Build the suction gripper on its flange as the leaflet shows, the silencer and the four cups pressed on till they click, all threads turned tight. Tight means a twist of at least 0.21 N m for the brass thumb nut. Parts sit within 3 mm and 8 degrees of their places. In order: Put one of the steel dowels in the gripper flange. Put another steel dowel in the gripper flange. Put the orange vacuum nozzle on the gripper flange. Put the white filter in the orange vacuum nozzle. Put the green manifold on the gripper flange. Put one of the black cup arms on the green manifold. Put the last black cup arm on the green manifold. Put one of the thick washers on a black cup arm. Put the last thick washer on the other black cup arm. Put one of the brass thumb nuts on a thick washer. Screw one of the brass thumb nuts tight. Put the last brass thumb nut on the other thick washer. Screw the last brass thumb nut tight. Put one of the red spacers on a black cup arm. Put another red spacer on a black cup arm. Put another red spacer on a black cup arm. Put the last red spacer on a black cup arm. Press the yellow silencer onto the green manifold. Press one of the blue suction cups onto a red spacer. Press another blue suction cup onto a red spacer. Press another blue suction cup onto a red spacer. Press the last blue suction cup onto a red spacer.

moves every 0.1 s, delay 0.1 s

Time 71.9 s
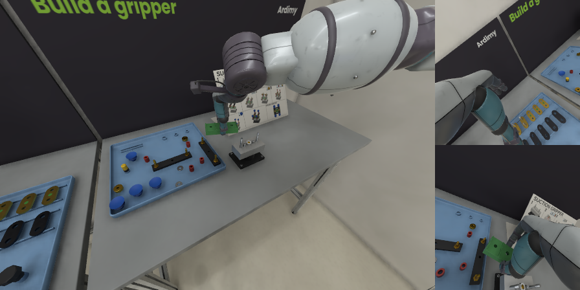C542 R513571358500600503476497597022t521528653i522587654m509555579e631507315 L347523278500600500525500403119t521514652i530370654m506370654e338550176 E485542

R544489496499483500500e554521456
R539493496499485500500e545523460
R533498497500487500500e536526466
R525506497500491500500e524526476
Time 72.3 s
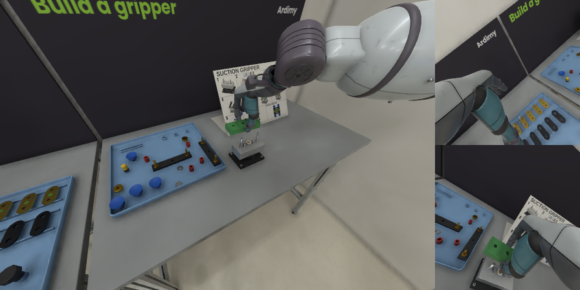C542 R527569357499600503458497591022t521528653i522587654m509555579e651517298 L347523278500600500525500403119t521514652i530370654m506370654e338551177 E485542

R517512498499494500500
R508513499
R502510500
R500505500500500500500
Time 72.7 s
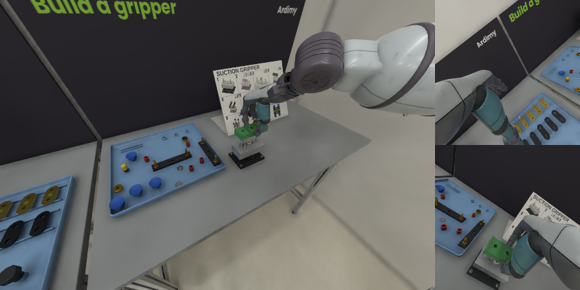C542 R532574356499600502453497588022t521528653i522587654m509555579e655523294 L347523278500600500525500403119t521514652i530370654m506370654e338550176 E485542

hold
hold
hold
hold
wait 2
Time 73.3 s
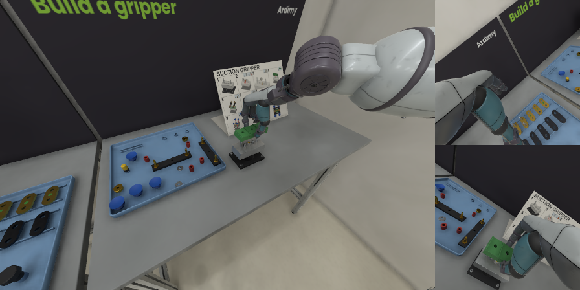C542 R532575356499600502453497588022t521528653i522587654m509555579e655523294 L347523278500600500525500403119t521514652i530370654m506370654e338550176 E485542

R499501500
R499503500499501500500
R500504500
R500504500
R500504500
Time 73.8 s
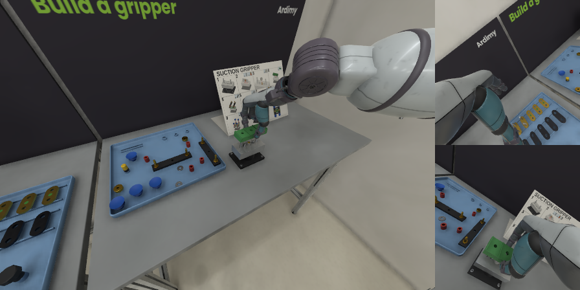C542 R532576356499600501453498589022t521528653i522587654m509555579e655523294 L347523278500600500525500403119t521514652i530370654m506370654e338550176 E485542

R500504500
hold
hold
hold
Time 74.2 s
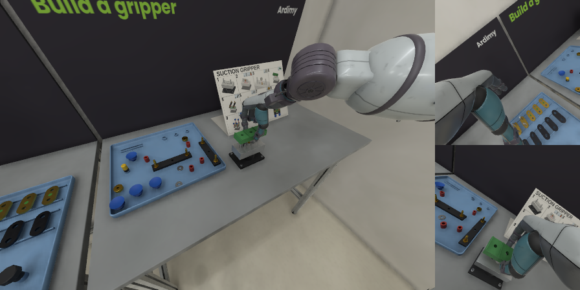C542 R532578356499600501453498588022t521528653i522587654m509555579e655524294 L347523278500600500525500403119t521514652i530370654m506370654e338550176 E485542

R500504499
R500510499
R500514500
R500515500
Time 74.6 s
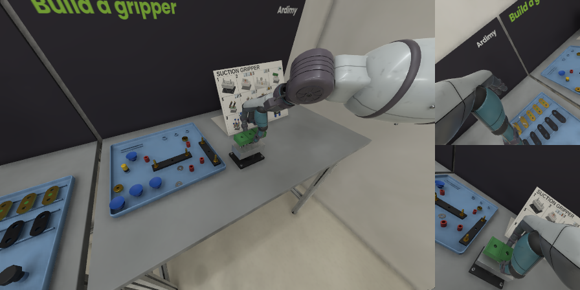C542 R532581356499600501454498589022t521528653i522587654m509555579e655525295 L347523278500600500525500403119t521514652i530370654m506370654e338550176 E485542

R500513500
R500512500
R500509500
R500506500
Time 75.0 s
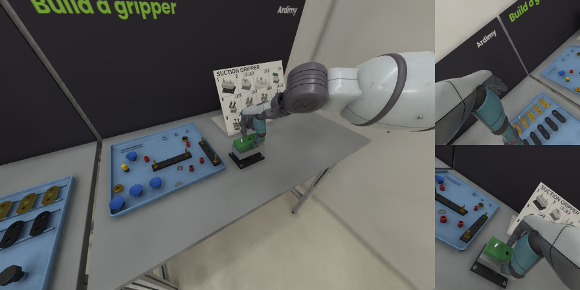C542 R532587356499600501453498588022t521528653i522587654m509555579e655527295 L347523278500600500525500403119t521514652i530370654m506370654e338550176 E485542

hold
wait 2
R500500500t501507499i501493499
Rt501500500i500499500
Rt500499500i500501500
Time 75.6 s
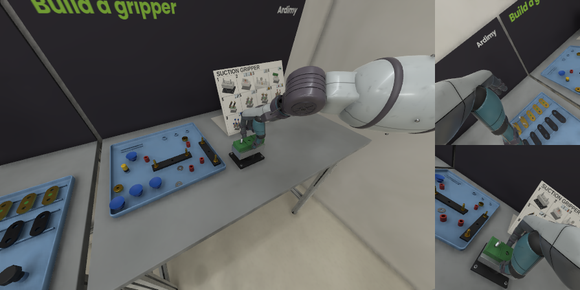C542 R532588356499600501453498588025t521527653i522589655m509555579e655527295 L347523278500600500525500403119t521514652i530370654m506370654e338550176 E485542

hold
Rt500499500i500501500
Rt500499500i500501500
Rt500495500i499505500m500500501
Rt500495500m500499506
Rm500500507
Rt501499500m500500508
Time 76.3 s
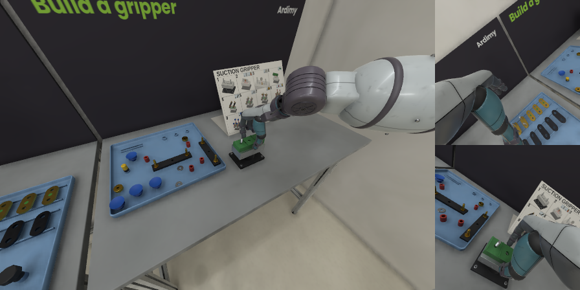C542 R532588356499600501453498589032t521522653i521594655m509554584e655527295 L347523278500600500525500403119t521514652i530370654m506370654e338550176 E485542

Rm500500507
Rm500500506
hold
Rm500500502
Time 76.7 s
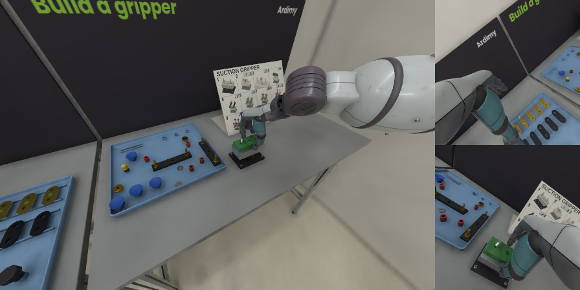C542 R532588356499600501453498589032t522522653i521594655m509554592e655527295 L347523278500600500525500403119t521514652i530370654m506370654e338550176 E485542

hold
R500497500
R500490500
R500485500e500494499
R500486499e501492498
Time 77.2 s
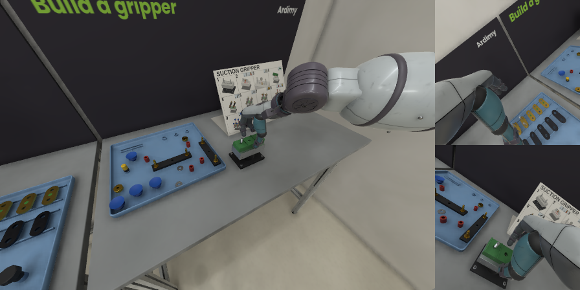C542 R532584356499600501454498589032t522522653i521594655m509554592e655526295 L347523278500600500525500403119t521514652i530370654m506370654e338550176 E485542

R500490499
hold
hold
R500500501
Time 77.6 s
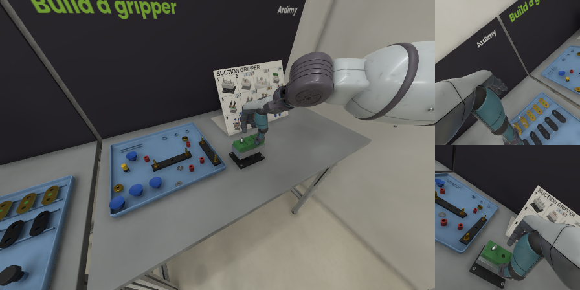C542 R532581356499600501454498589032t522522653i521594655m509554592e655525294 L347523278500600500525500403119t521514652i530370654m506370654e338550176 E485542

hold
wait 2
Rt500496501i500505501
Rt500486502i500516502
Rt500474501i500528500
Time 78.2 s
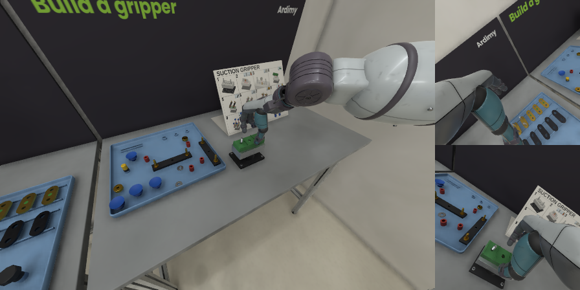C542 R532581356499600501454498589036t521520654i521597655m509554592e655525294 L347523278500600500525500403119t521514652i530370654m506370654e338550176 E485542

Rt500470498i500527497
Rt500478496i501519496
Rt500489497
hold
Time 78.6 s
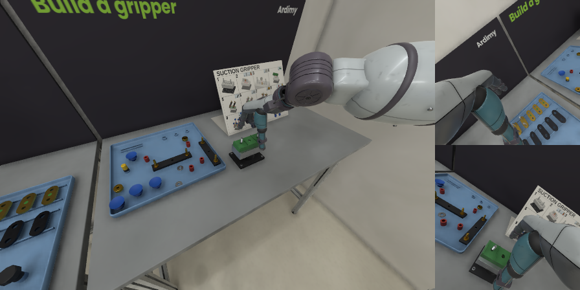C542 R532581356499600501453498589081t521489653i522626654m509554592e655525294 L347523278500600500525500403119t521514652i530370654m506370654e338550176 E485542

Ri500502499
hold
hold
hold
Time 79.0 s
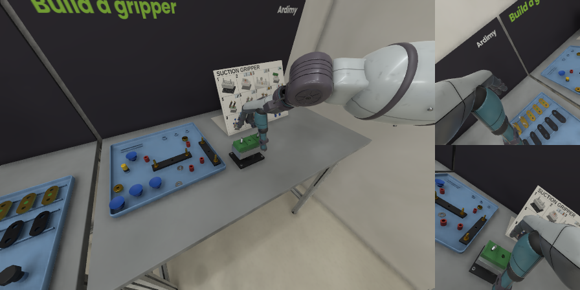C542 R532581356499600501453498589084t521486652i522626654m509554592e655525294 L347523278500600500525500403119t521514652i530370654m506370654e338550176 E485542

R495494499t500507502i499498501
R489488499t500510501i499495500
R480489497500499500500t500513501i500492500
R471495496t500512500i500491500
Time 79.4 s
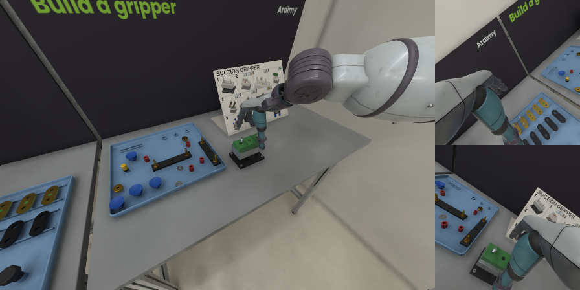C542 R529578356499600502453498588073t522494653i521621655m509554592e652522298 L347523278500600500525500403119t521514652i530370654m506370654e338550176 E485542

R466501495t500511500i500490500
R465504495t500511500i500490500e472487528
R466506495t500510499i500489497e471488527
R466506495500499500500t500510493i500489491e471490526
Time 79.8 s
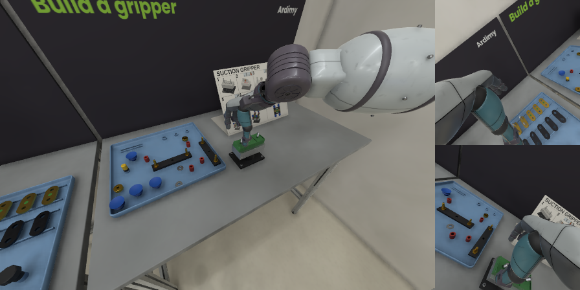C542 R515579354499600501453498588053t522508653i521608655m509554592e641517310 L347523278500600500525500403119t521514652i530370654m506370654e338550176 E485542

R467508495t502511485i502490486e470493525
R467508495t502510483i503491484
R466509495i503491489
R466509495499499500500t501506493i501496494
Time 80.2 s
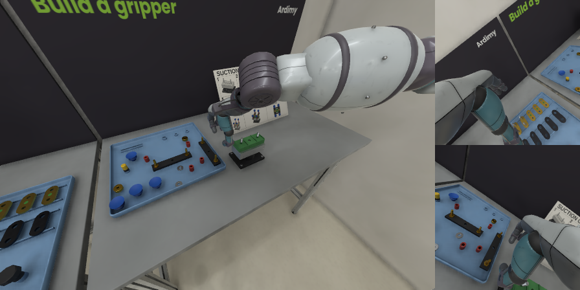C542 R500582351499600501452499588032t524522638i524593638m509554592e627515321 L347523278500600500525500403119t521514652i530370654m506370654e338550176 E485542

R467509495t500506497i500497499e468495521
R467509495t500504498i500498500e466494520
R467509495
R466509495i500498500
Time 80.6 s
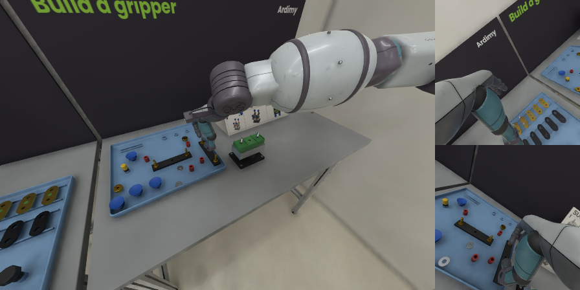C542 R486586349500600500451500587024t524528633i525589635m509554592e612514330 L347523278500600500525500403119t521514652i530370654m506370654e338550176 E485542

R466510495500499500500
R467510495t500503500i500496499m500500498e465499515
R468510495t500499500i500499500m500500501
R468510495t500501500i500501500
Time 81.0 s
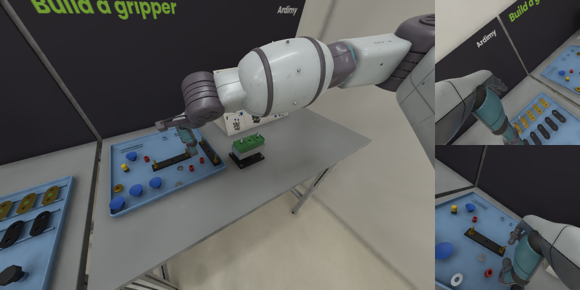C542 R471590347500600500451500587021t524529633i525586635m509554592e597514336 L347523278500600500525500403119t521514652i530370654m506370654e338549176 E485542

R467511495
R468513495500499500500e465505511
R469515495e466504509
R472517496
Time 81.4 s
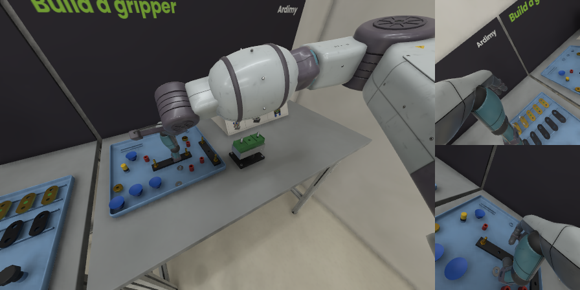C542 R457595345500600500450500587021t524529633i525588635m509554593e581516341 L347523278500600500525500403119t521514652i530370654m506370654e338550176 E485542

R479519496
R485516499
R493515499
R497511499
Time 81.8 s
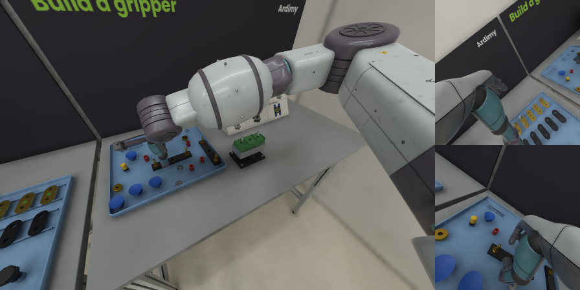C542 R449602344501600500450500587021t524529633i525588635m509554593e573520343 L347522278500600500525500403119t521514652i530370654m506370654e338549176 E485542

R499505500
R500502500
hold
hold
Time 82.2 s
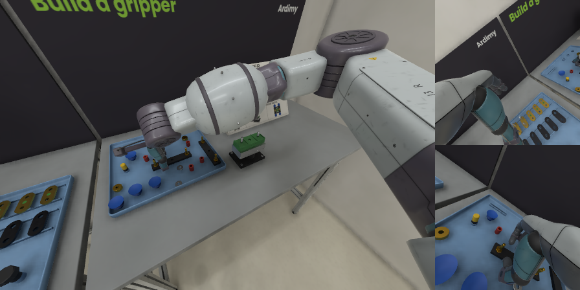C542 R449604343500600500450500587021t524529633i525588635m509554593e573521344 L347522278500600500525500403119t521514652i530370654m506370654e338549176 E485542

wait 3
R500505501
R500510501
R500512501
R500511500
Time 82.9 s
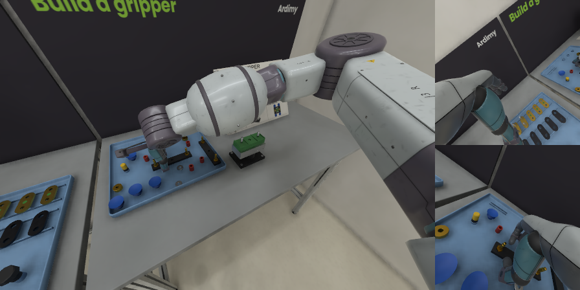C542 R449607344500600500450500587021t524529633i525588635m509554593e572524344 L347522278500600500525500403119t521514652i530370654m506370654e338549176 E485542

R500508500
R500505500
R500503500
hold
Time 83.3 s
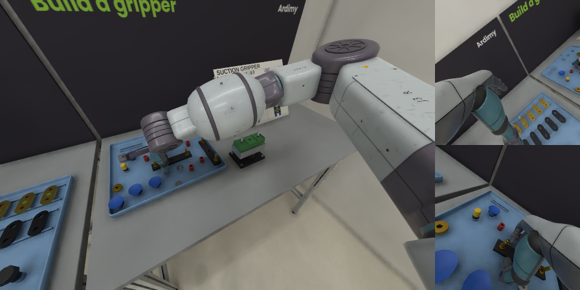C542 R449609344500600500450500587021t524529633i525588635m509554593e572526344 L347522278500600500525500403119t521514652i530370654m506370654e338549176 E485542

hold
Rt500503500i500497500
Rt500505500i500496500
hold
Ri500496500
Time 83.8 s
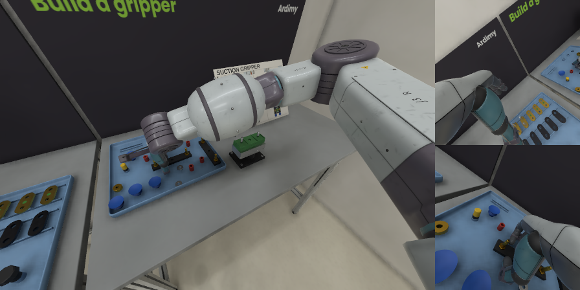C542 R449610344500600500450500587017t524532633i525585635m509554593e572526344 L347522278500600500525500403119t521514652i530370654m506370654e338549176 E485542

Rt500497500i500496501
Ri500496501
Ri500496500
Ri501495500
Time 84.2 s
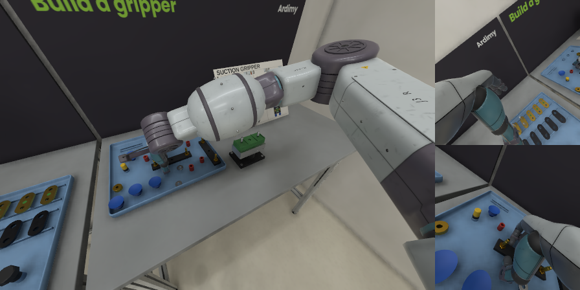C542 R449609344500600500450500587017t524531633i526582635m509554593e572526344 L347522278500600500525500403119t521514652i530370654m506370654e338549176 E485542

Ri500499500
Rt500504499i500498499m500500498
Rt501508498i501495498m500499496
Rt501512497i502490496
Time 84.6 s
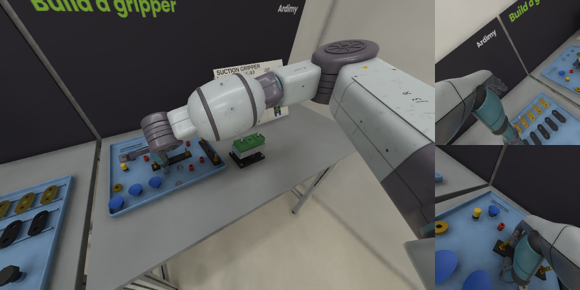C542 R449610344500600500450500587015t524532633i526580634m509554592e572526344 L347522278500600500525500403119t521514652i530370654m506370654e338549176 E485542

Rt501510497i502490496m500500496
Rt501511497i502488496m500500496
R500496500m500500496
R500489500m500500496e502491499
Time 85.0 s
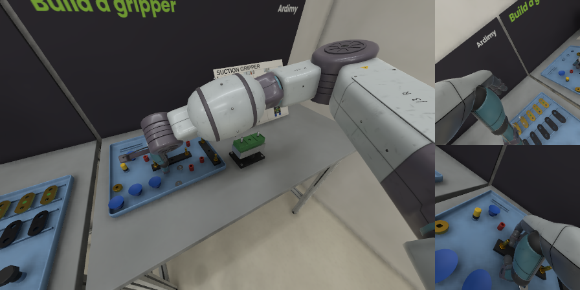C542 R449610344500600500450500587012t524534633i526579635m509554587e572525344 L347522278500600500525500403119t521514652i530370654m506370654e338549176 E485542

R503479501500501500500t501511496m500500496e504484498
R509469502500504500500e510481496
R517465504500509500500m500500496e515480495
R526465507500514500500e517478493
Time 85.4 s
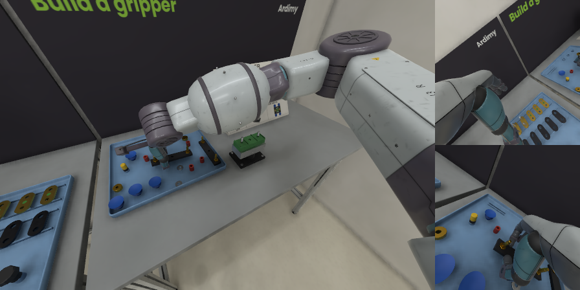C542 R451600344500600500454500589012t524534633i526579635m509554583e576519343 L347522278500600500525500403119t521514652i530370654m506370654e338549176 E485542

R532472509500517500500e519480492
R534478510500518499500m500502498
R535481511500518499500
R535484510499518499500
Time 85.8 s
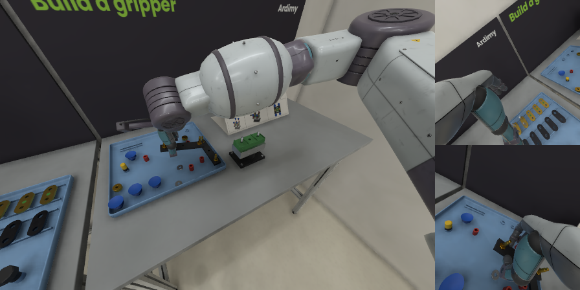C542 R465588348499600500477500597012t524534633i526579635m509555579e586512339 L347521278500600500525500403119t521514652i530370654m506370654e338548176 E485542

R535486510500519499500e518489493
R535487510500519499500e517490493
R534487510500519499500e516492493
R535488510500519498500e516492493
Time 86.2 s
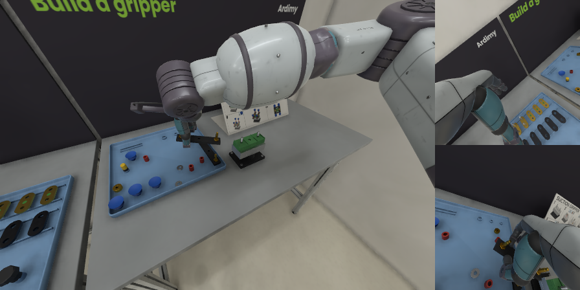C542 R480583353498600500504500600013t524534633i526579635m509556579e594510336 L347522278500600500525500403119t521514652i530370654m506370654e338549176 E485542

R535488510499518498500e516492492
R535487511499518499500e516492491
R535487511500519499500
R535486510500519499500
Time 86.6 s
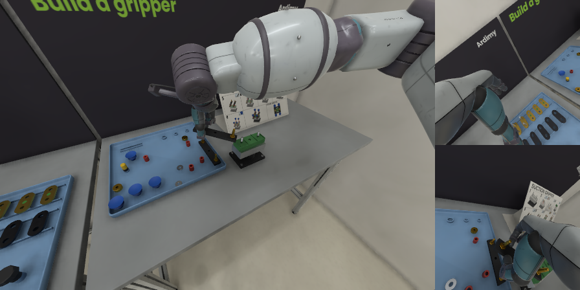C542 R495576357499600500531501595013t524534633i526579635m509556579e602506332 L347522278500600500525500403119t521514652i530370654m506370654e338549176 E485542

R535487510500519499500
R535487510500519499500e514496492
R535487510500518499500e513487489
R535487511499518498500e512480487
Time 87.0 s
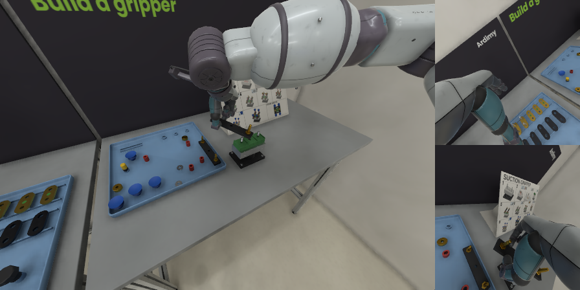C542 R510571361498600500556501583013t524534633i526579635m509556579e610504328 L347522278500600500525500403119t521514652i530370654m506370654e338549176 E485542

R535488511499519499500e511485488
R534490510500518499500e513494490
R532495509500517499500e512500493
R530500509500516499500e510503495
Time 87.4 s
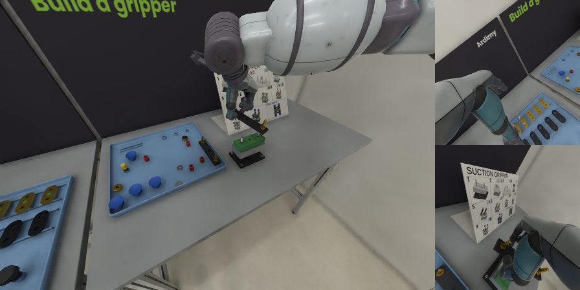C542 R525566365499600500575501566013t524534633i526579635m509556579e616501323 L347522278500600500525500403119t521514652i530370654m506370654e338549176 E485542

R525506508500514499500e508505497
R521514506499511499500
R514519504499508499500e503505500
R508521502500505499500e500496499
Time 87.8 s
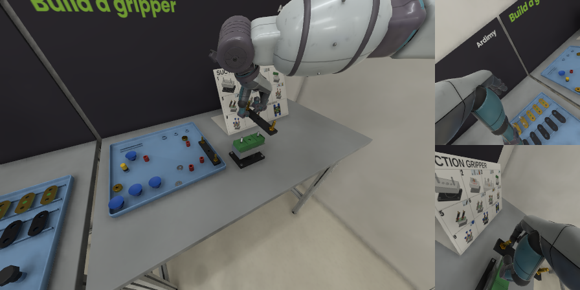C542 R535570368499600500587501550013t524534633i526579635m509556579e620504322 L347522278500600500525500403119t521514652i530370654m506370654e338549176 E485542

R503518501e497495500
R501513500e498499501
R500508500e499501501
hold
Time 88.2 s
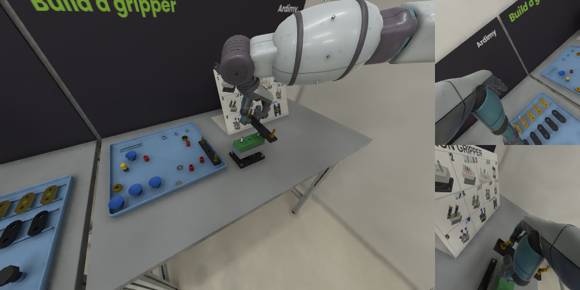C542 R536578369500600500588500548013t524534633i526579635m509556579e619503323 L347522278500600500525500403119t521514652i530370654m506370654e338549176 E485542

hold
hold
hold
hold
hold
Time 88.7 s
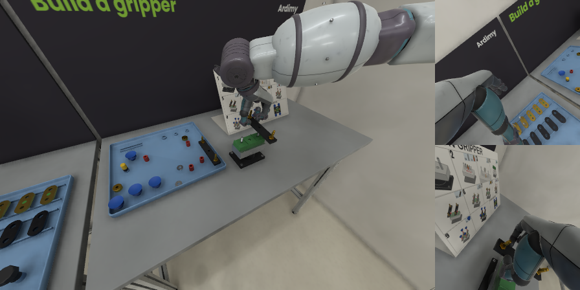C542 R536578369500600500588500548013t524534633i526579635m509556579e619503322 L347522278500600500525500403119t521514652i530370654m506370654e338549176 E485542

hold
R500501500498500499500
R500502500496500498500
R500503500495501497500
R500502500495501497500
R500502500495500497500
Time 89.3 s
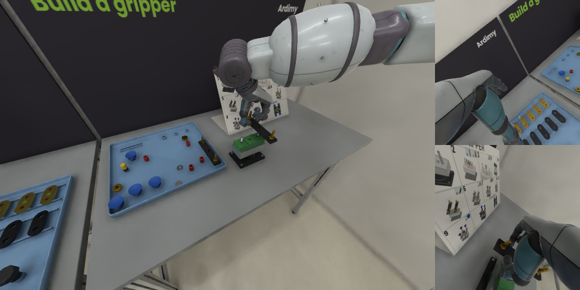C542 R536579368503600495588500547013t524534633i526579635m509556579e616503324 L347522278500600500525500403119t521514652i530370654m506370654e338549176 E485542

R501502500496500498500
R501504500
R500505500
R500506500
